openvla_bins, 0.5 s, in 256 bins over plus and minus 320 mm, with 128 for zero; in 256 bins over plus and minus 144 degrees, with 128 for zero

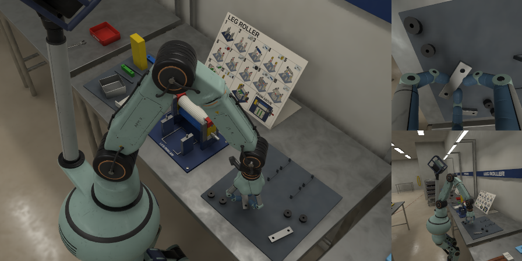R 167 227 1355, 1 66 75, 100 -5 3, 25, tips 0 -23 132, 16 11 131, -15 11 131. Base. Camera 2076, 0 -66 -75

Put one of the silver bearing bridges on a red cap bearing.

117 75 127 128 110 108 18 128 128 128 128 128 128 128 128 128 128 128 128
